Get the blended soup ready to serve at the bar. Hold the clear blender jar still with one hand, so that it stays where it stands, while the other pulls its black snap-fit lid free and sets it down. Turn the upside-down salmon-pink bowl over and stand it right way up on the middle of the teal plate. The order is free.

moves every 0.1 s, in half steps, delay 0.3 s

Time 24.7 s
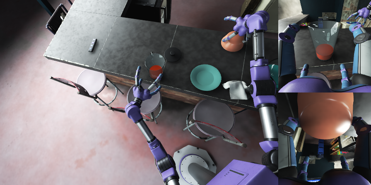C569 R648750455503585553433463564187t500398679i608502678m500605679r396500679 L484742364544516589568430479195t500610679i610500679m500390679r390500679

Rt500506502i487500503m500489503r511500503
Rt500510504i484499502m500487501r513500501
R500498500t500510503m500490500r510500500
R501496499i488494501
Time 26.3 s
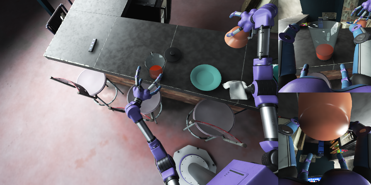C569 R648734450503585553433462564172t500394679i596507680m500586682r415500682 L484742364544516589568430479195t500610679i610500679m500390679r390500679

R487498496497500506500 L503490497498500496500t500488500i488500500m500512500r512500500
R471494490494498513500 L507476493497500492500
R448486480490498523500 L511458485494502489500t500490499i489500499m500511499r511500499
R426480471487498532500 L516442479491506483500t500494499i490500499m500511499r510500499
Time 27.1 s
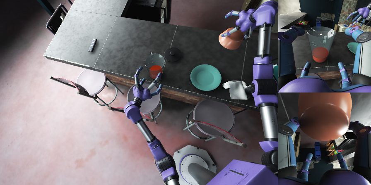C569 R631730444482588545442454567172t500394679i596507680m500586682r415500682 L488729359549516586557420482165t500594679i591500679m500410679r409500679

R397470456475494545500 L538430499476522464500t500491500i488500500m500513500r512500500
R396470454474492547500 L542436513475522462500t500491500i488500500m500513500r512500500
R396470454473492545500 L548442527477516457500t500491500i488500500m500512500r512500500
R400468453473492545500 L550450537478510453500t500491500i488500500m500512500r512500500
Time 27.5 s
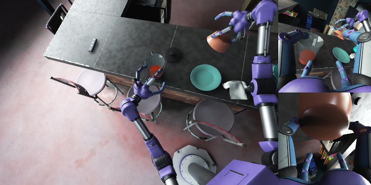C569 R608723435453582531457447573172t500394679i596507680m500586682r415500682 L495713356563516576535407491141t500585679i576500679m500425679r423500679

R400466450472490542500 L549460544481506456500t500490500i488500500m500512500r512500500
R400466450471488541500 L542470546484502461500t500489500i488500500m500512500r512500500
R400466447468486541500 L533482538489500471500t500488500i488500500m500512500r512500500
R401466445468486541500 L521492524492498479500t500488500i488500500m500512500r512500500
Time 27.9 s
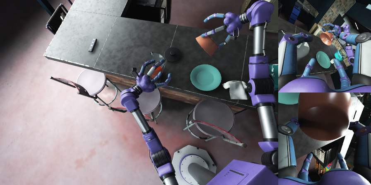C569 R585716424427567514469450581172t500394679i596507680m500586682r415500682 L506702363574506567502400506114t500573679i562500679m500440679r438500679

R401466443468484538500 L511496512t500488500i488500500m500512500r512500500
R404466443466482537500 Lt500488500i488500500m500512500r512500500
R404466440466482537500 Lt500488500i488500500m500511500r512500500
R406468440465482536500 L500502500t500488500i495500500m500505500r505500500
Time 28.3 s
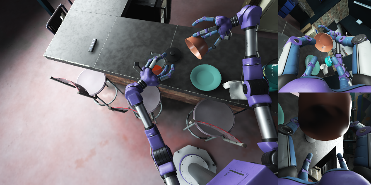C569 R563708412411545493474461589172t500394679i596507680m500586682r415500682 L512699369574499567486402513084t500558679i547500679m500454679r452500679

R415470442466480534500 Lt500488500i495500500m500504500r505500500
R428472448469482531500 Lt500491500i499500500m500501500r501500500
R450482460476486521500 Lt500497498i491500497m500509497r509500497
R469488475484490515500 Lt500496500i498500500m500501500r503500500
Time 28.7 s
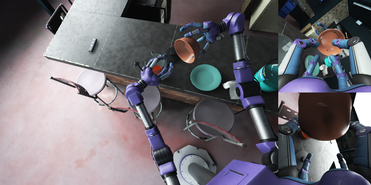C569 R543700399405517474470477593172t500394679i595507680m500586682r415500682 L512699369574499567486402513060t500543679i538500679m500463679r462500679

R485494487 Lt500495499i494500498m500506498r506500498
R496500496497498503500 Lt500489497i488500495m500512495r512500495
Lt500499500i499500500m500501500r502500500
Li506500502m500494502r495500502
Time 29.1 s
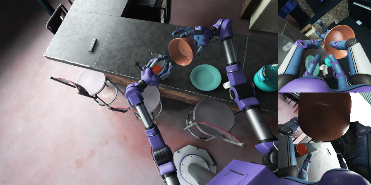C569 R535696392406502466466485593172t500394679i595507680m500586682r415500682 L512699369574499567486402513049t500536678i533500678m500468678r467500678

L501500501t500500503i503500504m500497504r497500504
L505500507t500497501r501500502
L509500511499502499500t500496501
L516500518t500494500i494500500m500505500r505500500
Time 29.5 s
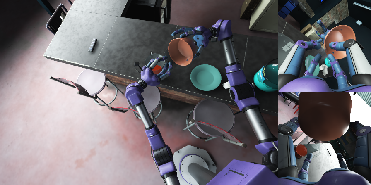C569 R535696392406502466466485593172t500394679i595507680m500586682r415500682 L512699369574499567486402513046t500534679i532500678m500468678r468500678

L525500523501502499500i494500500m500506500r506500500
L528500525501502499500t500494500i494500500
L528498525t500494500i494500500m500506500r506500500
L525500523t500494500i494500500m500506500r506500500
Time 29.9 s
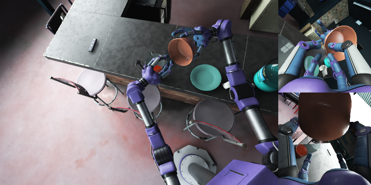C569 R535696392406502466466485593172t500394679i595507680m500586682r415500682 L515699373575498566486402513033t500527679i526500679m500474679r473500679

L522500520t500494500i494500500m500506500r506500500
L515500513499500501500t500494499i494500499m500506499r506500499
L510500509t500494499i493500499m500506499r506500499
Lt500494500i494500500m500506500r506500500
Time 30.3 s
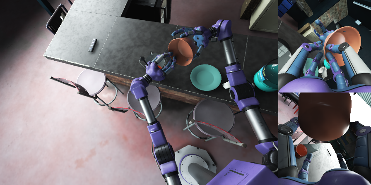C569 R536696393406502466466485593172t500394679i595507680m500586682r415500682 L521699377576497565485402513020t500520679i520500680m500480679r480500679

Li495500500m500505500r505500500
L500500500t500501500i500500499m500500499r505500500
Lt500494496i490500494m500510494r509500494
Lt500482489i474500483m499525484r524500484
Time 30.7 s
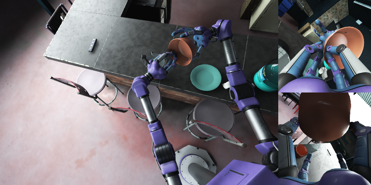C569 R536696393406502466466485593172t500394679i595508680m500586682r415500682 L522699379576498565486402514009t500514680i514500680m500485680r486500680

Lt500473481i462501471m499537472r536500471
Lt500472480i461501468m499539469r538499468
Li462501469r537499469
Lt500474481
